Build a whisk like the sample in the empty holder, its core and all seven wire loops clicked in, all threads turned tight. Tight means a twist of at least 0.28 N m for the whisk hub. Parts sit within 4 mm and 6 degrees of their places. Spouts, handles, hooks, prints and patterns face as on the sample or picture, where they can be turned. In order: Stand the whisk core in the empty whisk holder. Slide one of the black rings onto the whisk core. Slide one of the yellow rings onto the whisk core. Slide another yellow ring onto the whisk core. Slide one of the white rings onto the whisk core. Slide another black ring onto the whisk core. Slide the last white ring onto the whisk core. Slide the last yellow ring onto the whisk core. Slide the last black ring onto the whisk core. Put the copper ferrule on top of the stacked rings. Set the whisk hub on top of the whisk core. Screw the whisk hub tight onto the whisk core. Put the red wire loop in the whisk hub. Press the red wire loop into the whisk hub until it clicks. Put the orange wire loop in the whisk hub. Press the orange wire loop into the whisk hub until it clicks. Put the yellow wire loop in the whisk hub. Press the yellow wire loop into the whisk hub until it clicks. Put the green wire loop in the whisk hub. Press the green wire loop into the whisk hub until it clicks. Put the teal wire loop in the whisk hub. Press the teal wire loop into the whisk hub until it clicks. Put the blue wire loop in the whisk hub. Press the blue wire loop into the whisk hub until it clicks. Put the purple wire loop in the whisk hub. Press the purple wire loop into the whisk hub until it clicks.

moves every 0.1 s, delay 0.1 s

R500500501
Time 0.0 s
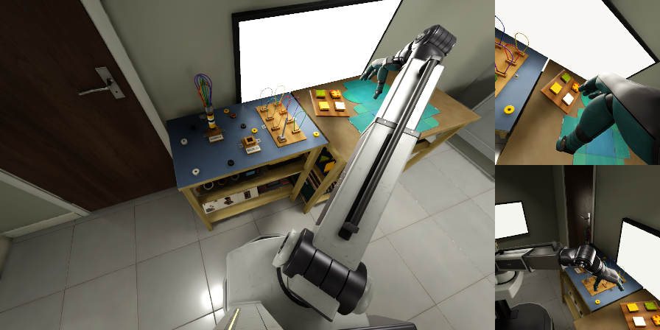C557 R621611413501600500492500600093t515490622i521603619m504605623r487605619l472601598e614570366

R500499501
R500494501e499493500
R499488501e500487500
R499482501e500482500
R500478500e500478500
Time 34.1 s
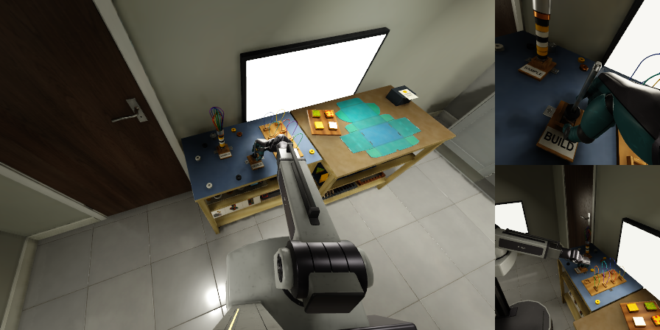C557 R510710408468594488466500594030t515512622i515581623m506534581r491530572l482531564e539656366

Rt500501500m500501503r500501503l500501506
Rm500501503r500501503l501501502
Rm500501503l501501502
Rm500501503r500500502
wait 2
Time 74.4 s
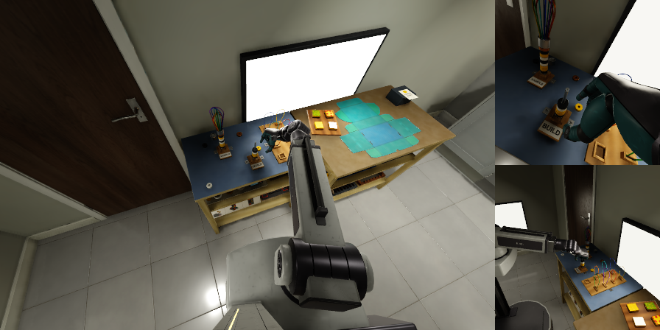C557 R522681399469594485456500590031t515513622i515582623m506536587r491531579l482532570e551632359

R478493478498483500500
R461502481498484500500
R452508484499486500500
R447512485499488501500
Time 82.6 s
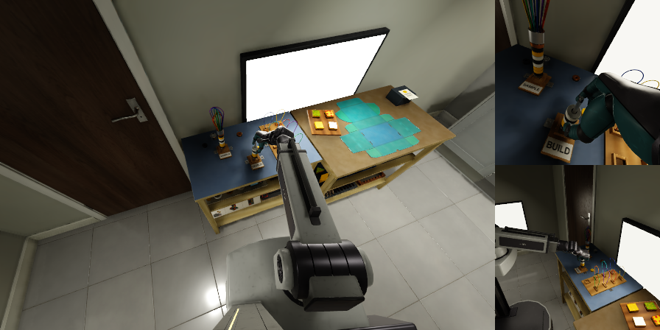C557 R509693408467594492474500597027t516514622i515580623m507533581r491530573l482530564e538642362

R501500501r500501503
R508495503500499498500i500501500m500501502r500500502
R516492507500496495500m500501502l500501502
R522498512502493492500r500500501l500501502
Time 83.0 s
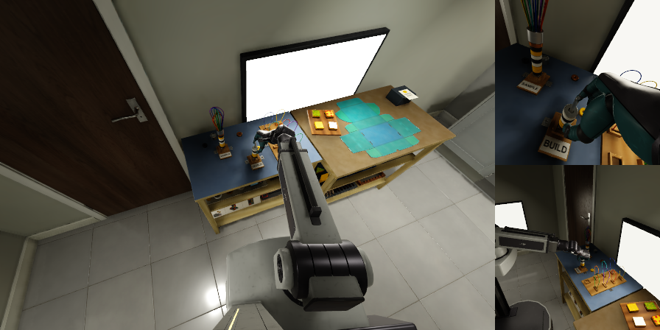C557 R513691409470595491472500596029t516514622i515581623m507534584r491531577l482531569e540640364

R523507517503491490500m499501502r500500501l500501502
R508516524504491488500m499501502
R491523528505492487500m500502502
R488532529506491488500
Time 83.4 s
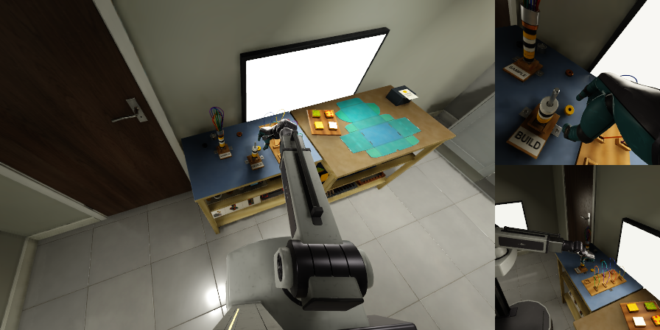C557 R517698419488599494459501591030t516514622i515582623m506535586r491531578l482532570e538643374

R493538526506491490500
R498534517504494493500
R500525509503497496500
R500513503
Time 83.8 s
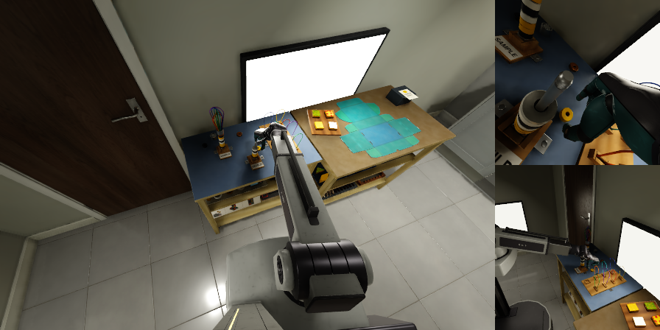C557 R516713427500600500450500587030t516514622i515582623m507536587r491531578l482532570e535655381

hold
hold
hold
R501506501t500501500i500502500
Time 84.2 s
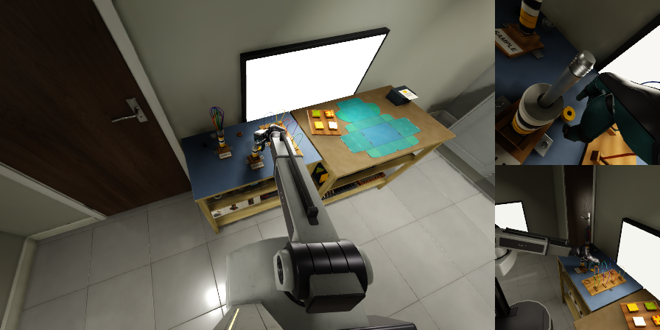C557 R515713427500600500451500587030t516514622i515582623m507536587r491531578l482532570e534656381

R501513501t500505500i500498500
R501514501t500508500i500494500
R501510501t500510500i500491500
R501506501t499507500i499491500
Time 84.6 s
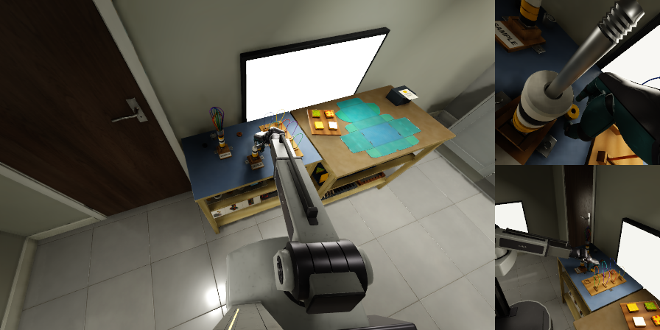C557 R516718427500600500451500587020t516521622i515576623m507537587r491531578l482532570e534660381

Ri499492500
Rt499503500i500492500
Rt500506499i501492499
Rt500505499
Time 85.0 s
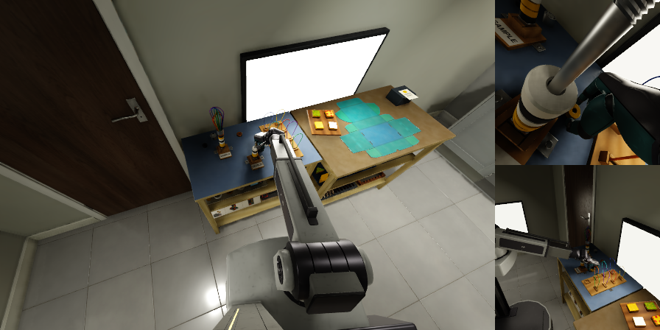C557 R516718427500600500451500587012t515525622i515566623m507537587r491531578l482532570e534661382

Rt500501499i500499500
Rt500507498i501494499m500499498r500499498l501500499
Rt501512497i502487498m500498496r500499496l501499496
Rt501515496i502484497m500498496l502499496
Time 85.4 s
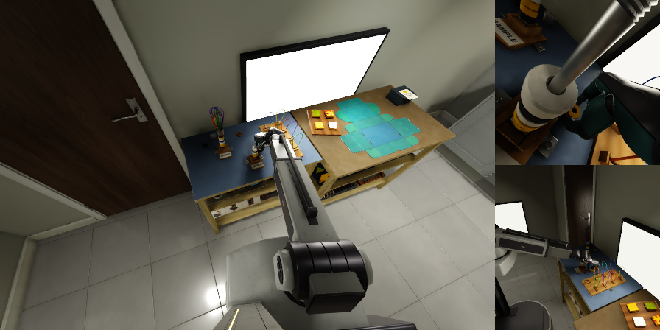C557 R516719427500600500451500587010t515526622i515565623m507536585r491531577l482532569e534661382

Rm500498496r500499496l502499496
Rt501517495i502485496m500498496r500499496l502500496
Rm500498496r500499496l501499496
Rm500499496r500499496l501499496
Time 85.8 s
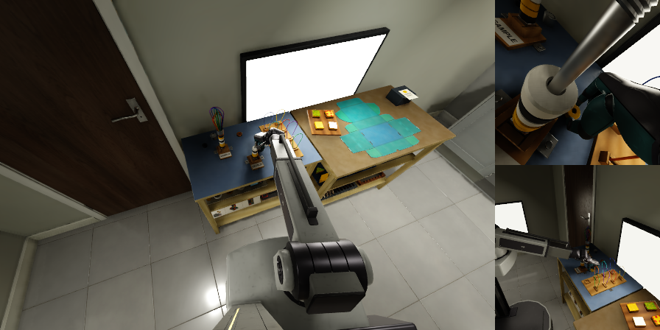C557 R516719427500600500451500587008t515526622i515564622m507533580r492530572l484531563e534661382

Rt502516495m500499496r500499496l500499496
Rm500499496r500499496
R500499500m500499496r500499496
R500492499m500499496r500500496l500501499
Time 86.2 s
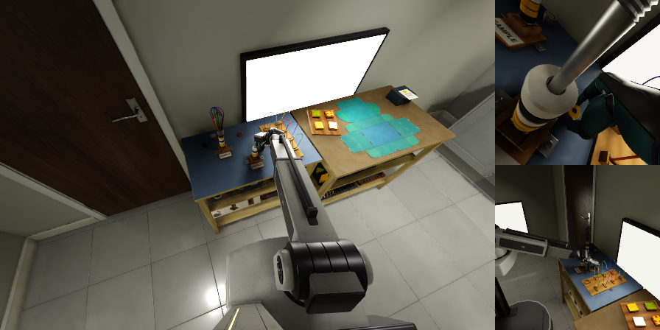C557 R516718427500600500451500587007t515526622i515565622m507532575r492528568l483530559e534661381

R500481499
R500468496500499500500m500500497r500500497l501501499
R499457493
R498451489499498500500m500501498r500500497
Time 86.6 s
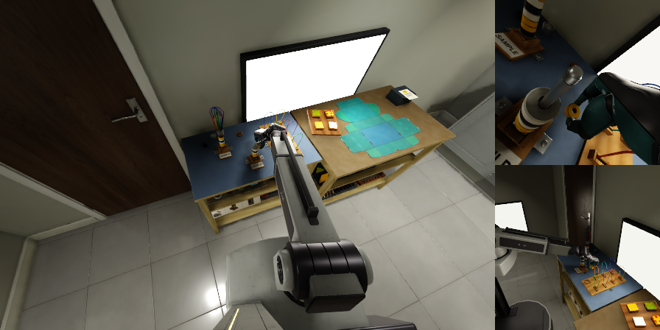C557 R515703424500600500449500586007t515526622i515565622m507532572r492528566l484531557e534649379

R498448487499497500500
R497448485
R496450483500498501500
R493458476500496501500
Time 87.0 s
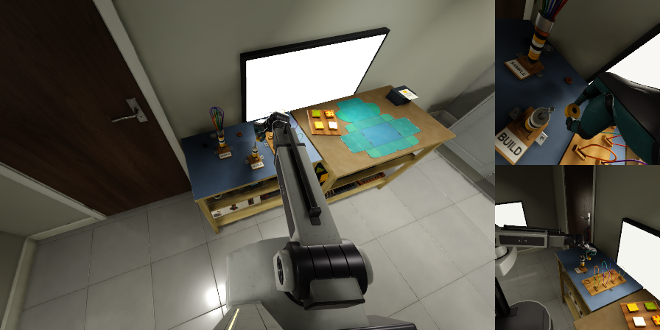C557 R514682418500600500447500585007t515526622i515565622m507532571r492528565l484531556e534630372

R489469472500496500500
R490487476499497500500
R493502485
R497506493
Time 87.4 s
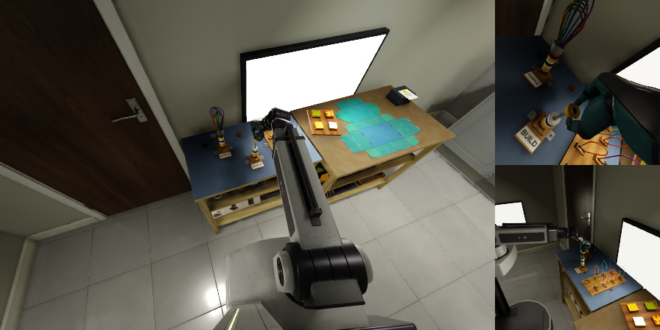C557 R510675408500600500443500582007t515526622i515565622m507532571r492528565l484531556e531624363

hold
hold
hold
R501504502500499500500
R500509503
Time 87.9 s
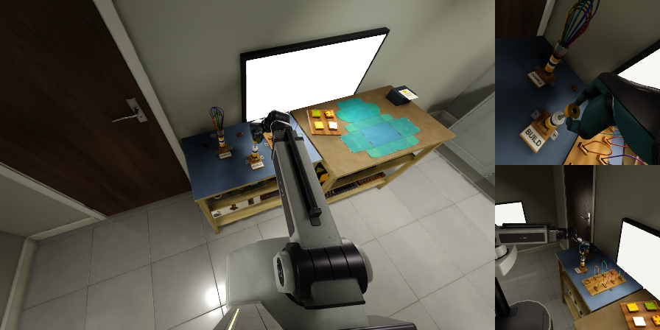C557 R509676407500600500443500582007t515526622i515565622m507532571r492528565l484531556e531625362

R500511503
R501513502
R501519501
R501524500
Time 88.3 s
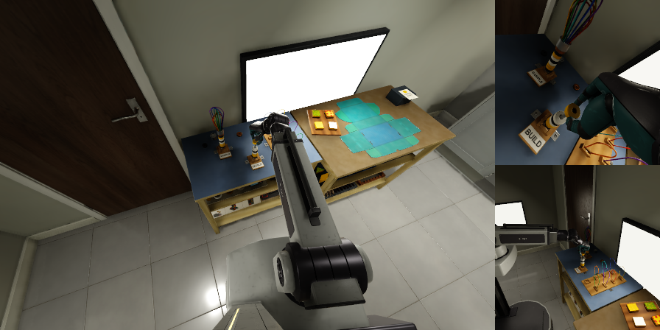C557 R509683408500600500442500582007t515526622i515565622m507532571r492528565l484531556e531630363

R500522500
R500516501
R501508501
hold
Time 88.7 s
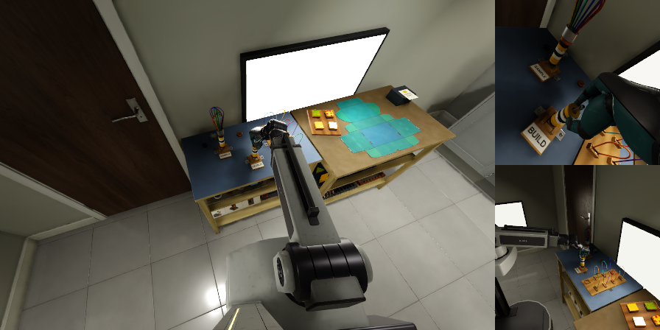C557 R509690408500600500442500582007t515526622i515565622m507532571r492528565l484531556e531636363

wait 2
Rt501508498i501492498r500500499
Rt500499500i500499500r500500499l500500499
Ri500501500r499500500l499500500
Rr499500500l500500501
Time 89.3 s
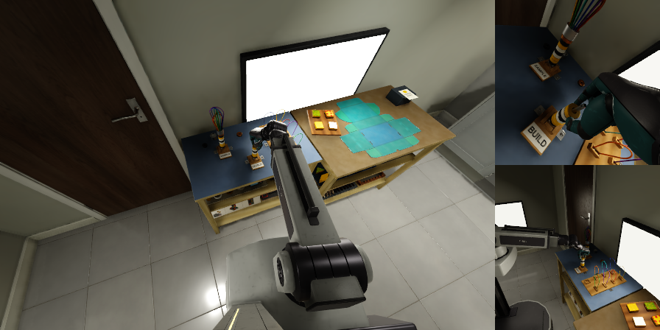C557 R509690408500600500442500582010t515524622i515566623m507532571r492528565l483531556e531636363

Rt500499500i500501500r501500500l501500501
Rr501500500l501500500
Rt500495500i500505500m500500501l500500501
Rt500493500i500510500m500502505r499500504l500500503
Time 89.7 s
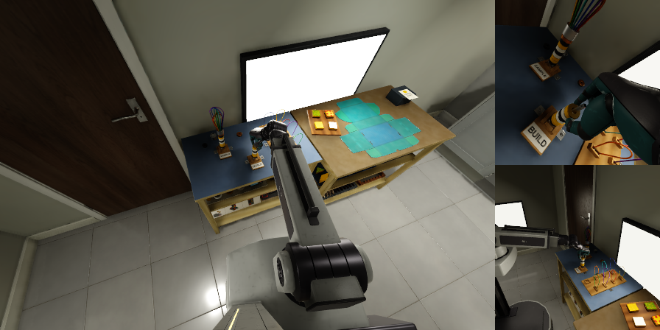C557 R509690408500600500442500582012t515523622i515568623m507533571r493528565l483531556e531636363

Rt500491500i500512500m500502507r499502509l499500509
Ri500509500m500501506l500499508
Ri500505500m499502509r500502506l499501508
Rm499501507r500501503l500501505
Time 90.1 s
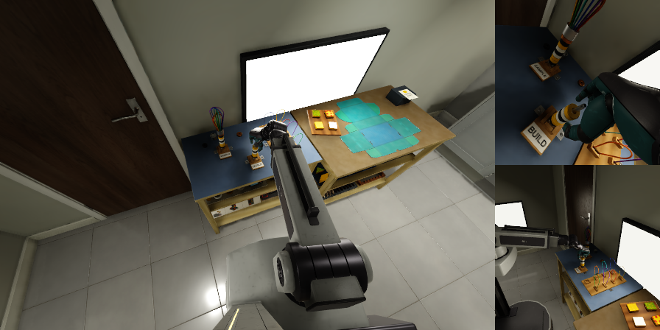C557 R509690408500600500442500582028t515514622i515581623m507534579r492530575l483530565e531636363

R499494500m500501506r500501503l500502504
R497482499m500501503
R494468498m500501503l500501502
R489456497l500500502
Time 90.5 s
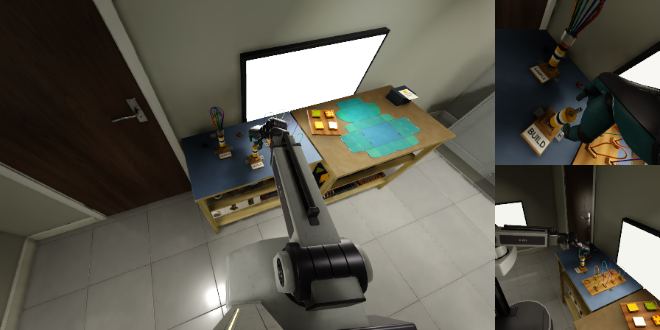C557 R507680407500600500443500582029t515514622i515581623m506536586r492531578l482532569e530630362

R483449496l500500502
R479447495500499500500
R476447496
R472449498
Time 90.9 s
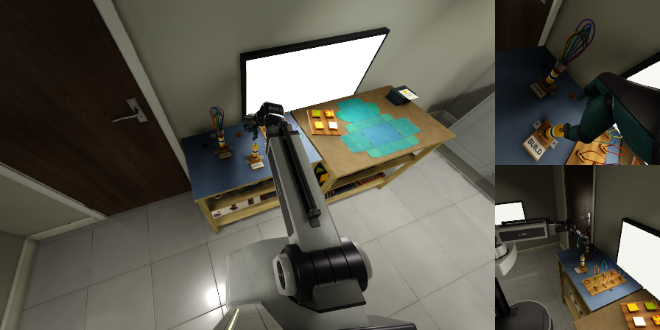C557 R499659405501600500442500582029t515514622i515581623m506536587r492532578l482532570e523611360

R467452499500499500500
R463455501
R457461503499499500500
R451469506
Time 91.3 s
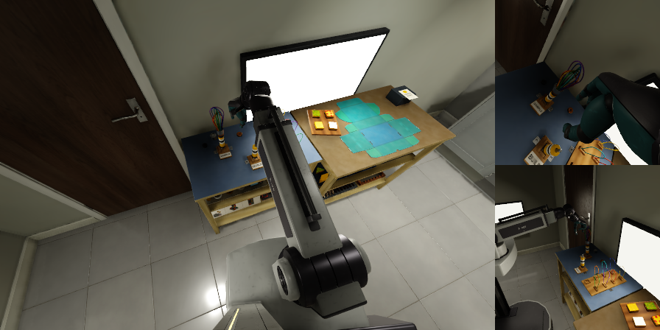C557 R483640405501600500441501581029t515514622i515581623m506536587r492532578l482532570e509595362

R447479509
R445490511500500500500
R445501514500502500500
R447512516500504501500
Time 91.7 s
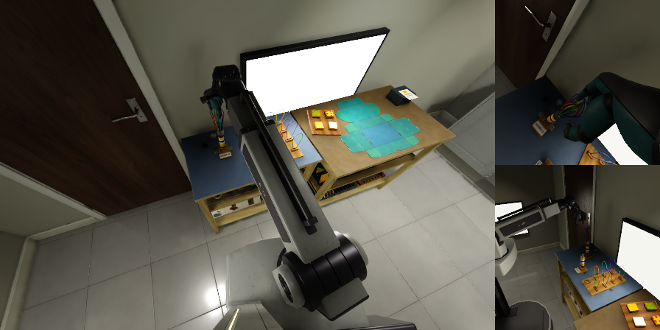C557 R458634409502600499442502582029t515514622i515581623m506536587r492532578l482532570e488590368

R452524517500506501500
R459534518500507501500
R467543519500509501500
R476550519501511501500
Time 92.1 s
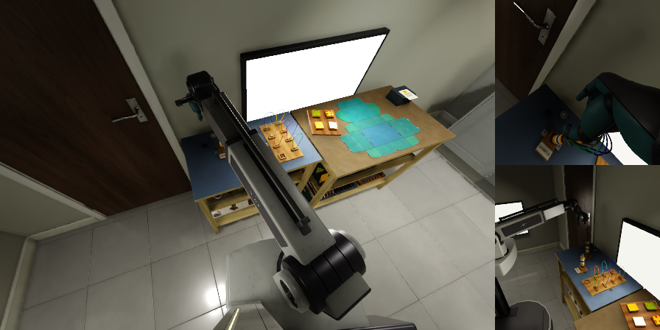C557 R441652415502600499453502588029t515514622i515581623m506536587r492532578l482532570e473602372

R484554517501513501500
R490556516501513501500
R496557516501513500500
R500557515501514500500
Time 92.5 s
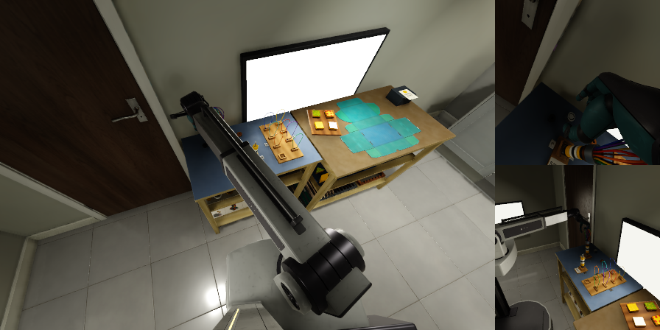C557 R437673421501600499469501595030t515514622i515581623m506536587r492532578l482532570e464622376

R502557514501514501500
R503557513500514501500
R505557512500513500500
R506554511501512500500
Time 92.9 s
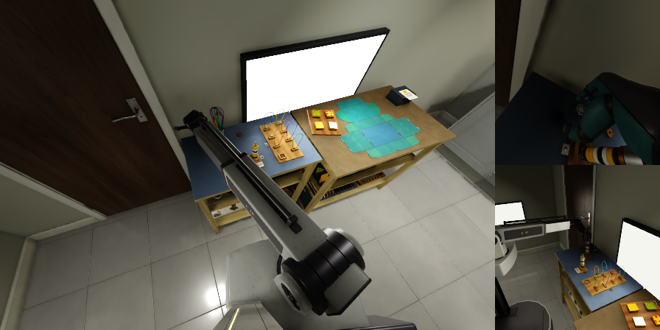C557 R434697430500600499490501599030t515514622i515581623m506536587r492532578l482532570e456643383

R506545509501510500500
R504533506500506500500
R503520503500503500500
hold
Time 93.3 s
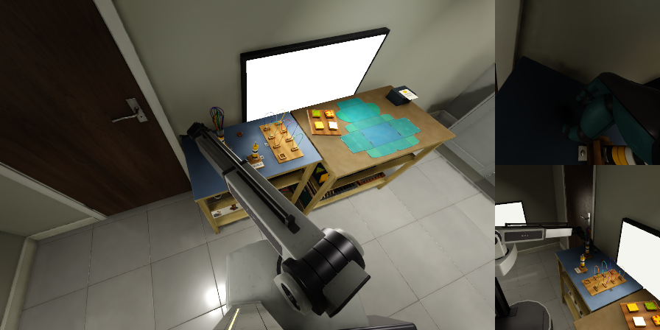C557 R439713429500600500500500600030t515514622i515581623m506536587r492532578l482532570e458658382

R501501500
hold
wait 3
R501498500
hold
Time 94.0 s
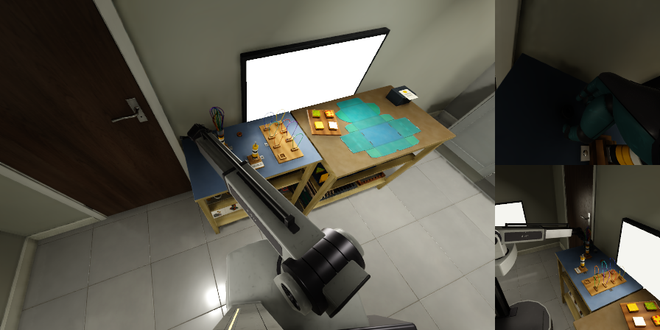C557 R436713432500600500500500600030t515514622i515581623m506536587r492532578l482532570e454657385

hold
R501500501
hold
R501501501t500501500
R500507502t500505500i500496500
R498512503t500508500i500493500
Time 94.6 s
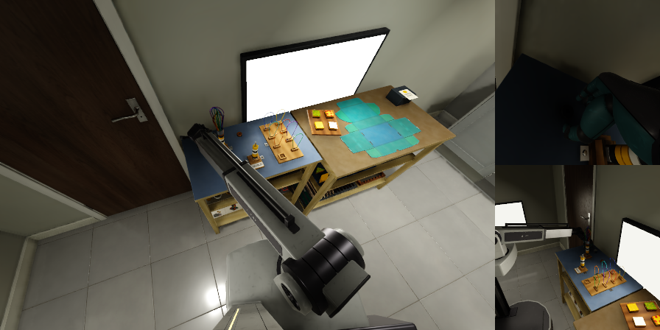C557 R436713433500600500500500600029t515514622i515581623m506536587r492532578l482532570e454658386

R498513503t500510500i500490500
R500511501i500491500
R501507500i500492500
Rt499504500i500493499
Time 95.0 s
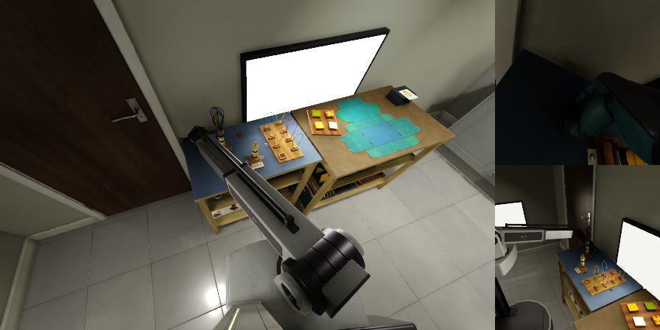C557 R438719430500600500500500600013t515524622i515569623m506536587r492532578l482532570e457663383

R501501501t499507500i500494499
Rt500502499
Rt501508498i501491499m500499497r500499497l501500498
Rt501513495i502486497m500498496r500499496l501499496
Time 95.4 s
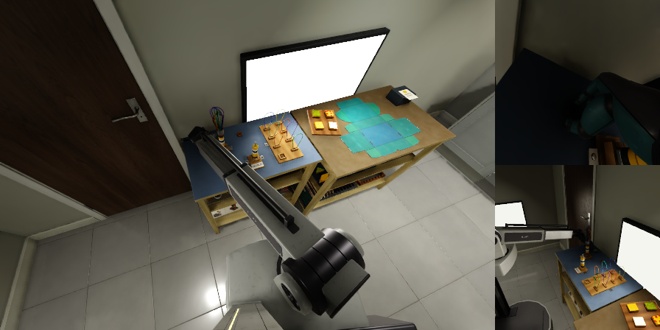C557 R435718434500600500500500600011t515525622i515566623m506536587r492532578l482532570e453662387

Rt501515495i502486497m500498496r500499496l502499496
Rt501516495i502485496m500498496r500499496l502499496
R501500500t501515496i502486497m500498496r500499496l502500496
R501493496m500499496r500499496l501499496
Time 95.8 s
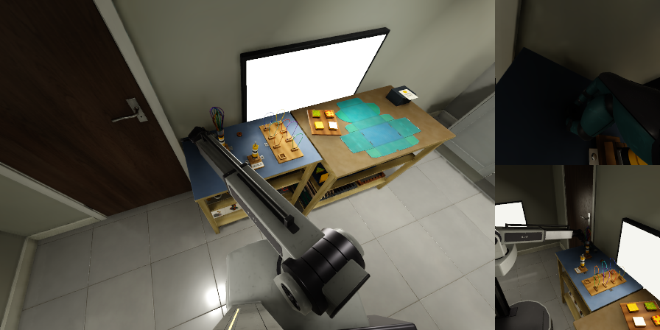C557 R435718433500600500500500600009t515525621i515564622m506534582r492530574l483531565e453662387

R502485489501501499500t501515496i502485497m500499496r500499496l501499496
R506480475501502498500m501499496r500499496l500500497
R510478463501502497500m501499496r500499496l500500498
R515477456502503497500i502487497m500499496r500499496l500500498
